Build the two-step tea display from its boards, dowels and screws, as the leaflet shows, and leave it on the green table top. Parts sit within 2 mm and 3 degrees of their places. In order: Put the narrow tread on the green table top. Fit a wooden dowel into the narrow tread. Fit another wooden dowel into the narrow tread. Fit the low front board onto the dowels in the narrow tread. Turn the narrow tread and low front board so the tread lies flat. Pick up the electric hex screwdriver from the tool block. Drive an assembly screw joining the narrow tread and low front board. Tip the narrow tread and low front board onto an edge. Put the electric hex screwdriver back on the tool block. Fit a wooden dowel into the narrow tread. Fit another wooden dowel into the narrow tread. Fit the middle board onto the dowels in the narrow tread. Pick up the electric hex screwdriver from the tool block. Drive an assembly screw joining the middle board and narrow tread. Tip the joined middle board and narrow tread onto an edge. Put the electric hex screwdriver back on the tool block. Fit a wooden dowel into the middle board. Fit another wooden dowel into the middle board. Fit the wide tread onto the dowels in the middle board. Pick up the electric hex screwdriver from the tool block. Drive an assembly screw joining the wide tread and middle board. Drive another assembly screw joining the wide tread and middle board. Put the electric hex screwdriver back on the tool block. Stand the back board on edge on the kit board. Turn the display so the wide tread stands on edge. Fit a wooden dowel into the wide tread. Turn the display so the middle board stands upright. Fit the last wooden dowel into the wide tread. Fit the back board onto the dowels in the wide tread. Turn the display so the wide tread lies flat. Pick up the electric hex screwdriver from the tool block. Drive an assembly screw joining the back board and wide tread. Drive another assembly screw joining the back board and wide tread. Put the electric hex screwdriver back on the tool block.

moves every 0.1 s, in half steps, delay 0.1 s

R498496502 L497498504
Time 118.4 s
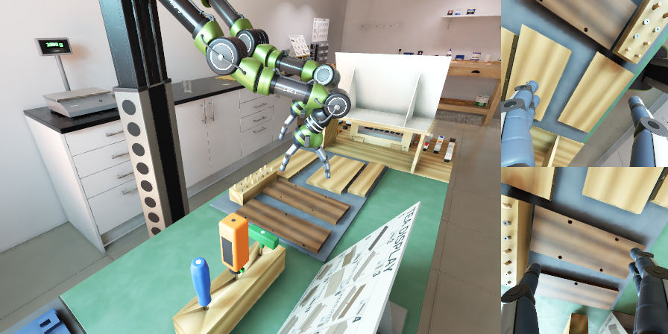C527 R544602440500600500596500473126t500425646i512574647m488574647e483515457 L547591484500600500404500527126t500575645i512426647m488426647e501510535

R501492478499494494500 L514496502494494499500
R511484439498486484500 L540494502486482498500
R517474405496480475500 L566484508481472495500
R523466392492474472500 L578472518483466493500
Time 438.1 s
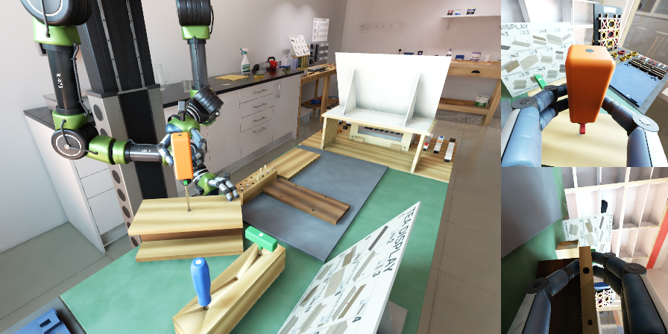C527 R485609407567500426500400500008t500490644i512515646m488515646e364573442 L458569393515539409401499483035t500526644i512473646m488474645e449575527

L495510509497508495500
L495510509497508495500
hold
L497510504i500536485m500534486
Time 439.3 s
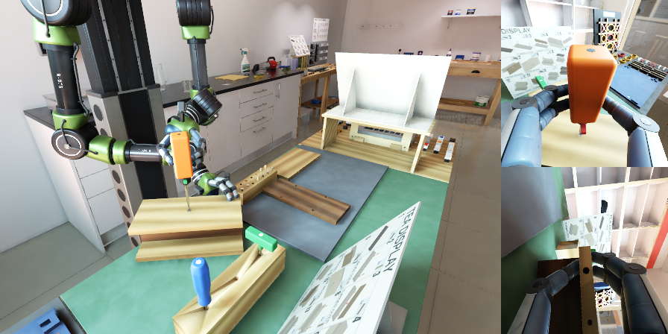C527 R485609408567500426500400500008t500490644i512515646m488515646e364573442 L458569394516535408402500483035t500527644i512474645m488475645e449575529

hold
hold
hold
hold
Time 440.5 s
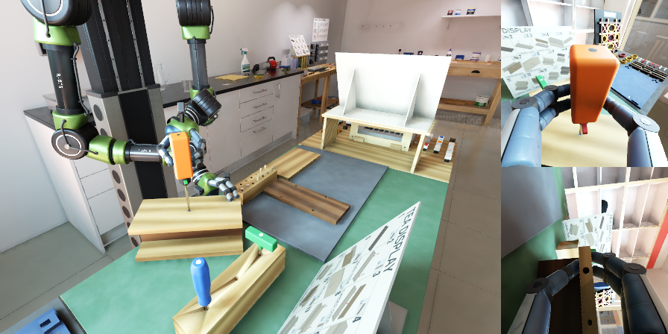C527 R485610408567500426500400500008t500490644i512515646m488515645e364573442 L458569394517535408402500482035t500528645i512475645m488476644e449575530

L496510501500494498500
L494508501500488500500
L494506501500486500500
L496502501502486500500
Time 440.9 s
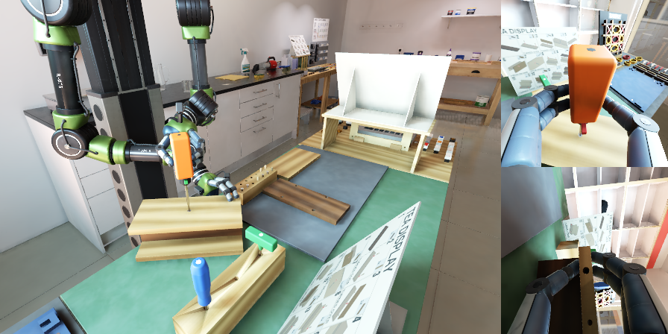C527 R485610408567500426500400500008t500490644i512515646m488515645e364573442 L458569394523534409403500475035t500527644i512474645m488475645e449575531

L496498501502488498500i500535486m500532488
L496498501500492498500
L496498501500498500500t500459475i500537485m500534487
hold
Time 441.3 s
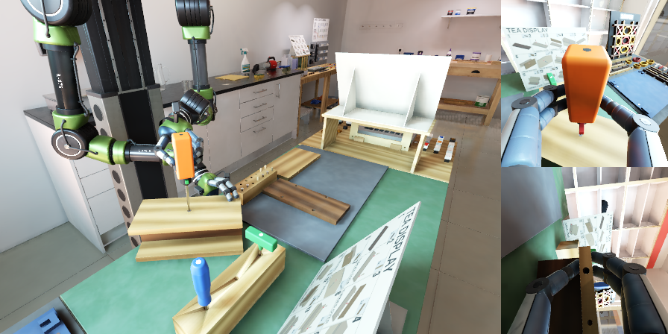C527 R485609407567500426500400500008t500490644i512515646m488515645e364573442 L458569394532535412406500466035t500525643i512472647m488473646e449575532

hold
hold
Rt500519490i500481491m500481492 L498478502
Rt500501500i500499500m500499500 L501458504
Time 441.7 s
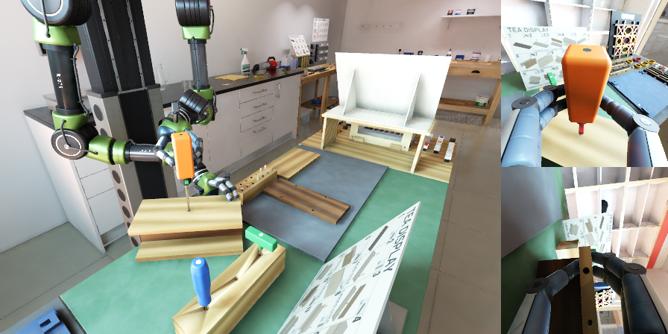C527 R485609408567500426500400500008t500490644i512515646m488515645e363573442 L458569394532536412406500466035t500525643i512472647m488473646e449575532

Rt500499500i500501500m500501500 L518436513
Rt500498500i500502500m500502500 L538436526t500461477i500539483m500537485
Rt500497499i500503499m500503499 L561436538
R494498501t500492500i500505500m500505500 L574436544
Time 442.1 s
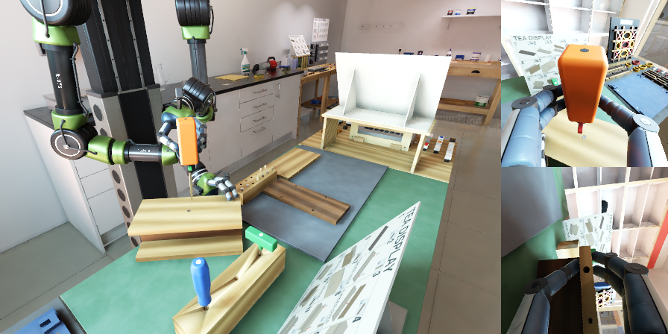C527 R485609408568501426500400500014t500487645i512518646m488518646e363573442 L462559397531535412406500467034t500523642i512471647m488472647e449575530

R472498498500510500500t500492500i500505500m500505500 L582436549
R445498491500520500500t500494501i500502501m500503501 L583436549
R427498489498526500500i500499501m500499501 L583438551
R421498486498528500500i500499500 L578442546
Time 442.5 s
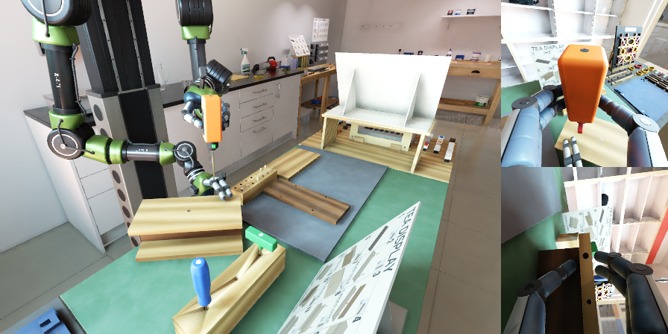C527 R477609406560501420501400499026t500479645i512522647m488522647e360572441 L479547406531535412406499467034t500523642i512471647m488472647e450575528

R421500486498528500500t500499500 L554458533
R421498486500528500500
R421498486500528500500 Lt500462479m500538484
R425498486500528500500
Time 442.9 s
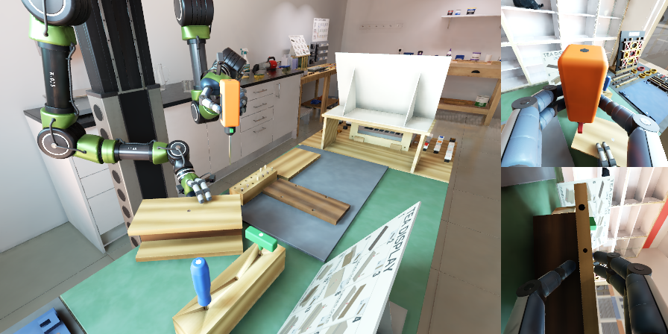C527 R462609403546501411501400500026t500478645i512521646m488521647e354571439 L486542410531535412406500467034t500523642i512471647m488472647e451575525

R449498490498520500500
R474500496
hold
Rt500504500i500496500m500495500
